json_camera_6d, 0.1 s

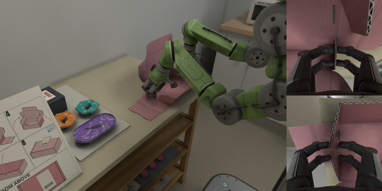R 223 -101 1159, -1 82 57, -64 43 -64, 16, tips 19 -16 131, 18 16 131, -18 17 130, -18 -17 131. L 36 -20 1033, -32 60 73, -65 43 -63, 0, tips 19 10 128, 18 -5 127, -18 -5 128, -18 10 129. Base. Camera 603, 1 -82 -57
{"right": {"position": [0.223, -0.101, 1.159], "rotation": [0.769, 0.370, -0.522, -0.640, 0.431, -0.637], "gripper": 0.016, "thumb": [0.019, -0.016, 0.131], "index": [0.018, 0.016, 0.131], "middle": [-0.018, 0.017, 0.130], "ring": [-0.018, -0.017, 0.131]}, "left": {"position": [0.036, -0.020, 1.033], "rotation": [0.692, 0.674, -0.257, -0.649, 0.427, -0.630], "gripper": 0.000, "thumb": [0.019, 0.010, 0.128], "index": [0.018, -0.005, 0.127], "middle": [-0.018, -0.005, 0.128], "ring": [-0.018, 0.010, 0.129]}, "base": [0.000, 0.000, 0.000]}

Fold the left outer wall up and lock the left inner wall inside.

{"right": {"position": [0.219, -0.098, 1.154], "rotation": [0.768, 0.370, -0.522, -0.640, 0.430, -0.637], "gripper": 0.013, "thumb": [0.019, -0.015, 0.131], "index": [0.018, 0.015, 0.131], "middle": [-0.018, 0.015, 0.130], "ring": [-0.018, -0.015, 0.131]}, "left": {"position": [0.036, -0.020, 1.034], "rotation": [0.692, 0.676, -0.254, -0.649, 0.428, -0.629], "gripper": 0.000, "thumb": [0.018, -0.001, 0.122], "index": [0.018, 0.017, 0.111], "middle": [-0.018, 0.018, 0.105], "ring": [-0.018, -0.017, 0.105]}, "base": [0.000, 0.000, 0.000]}
